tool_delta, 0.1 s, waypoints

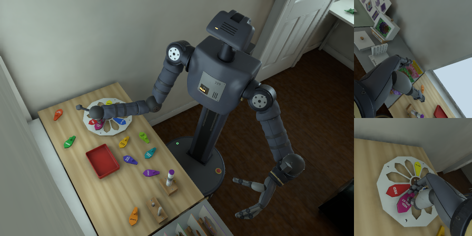R -288 1273 937, -11 99 -4, 21 6 98, 7, tips 15 33 124, 24 54 126, 6 56 125, -10 41 62, -21 40 57. L 320 870 352, -89 45 11, -6 -35 94, 96, tips 15 12 123, 21 -106 124, 4 -106 125, -13 -107 122, -28 -104 102. Base. Camera 1317, 10 78 61, 99 -12 0

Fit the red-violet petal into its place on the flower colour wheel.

R500501503500499501496t500503499i500499499m500498500r500499501l500500500 L499499500
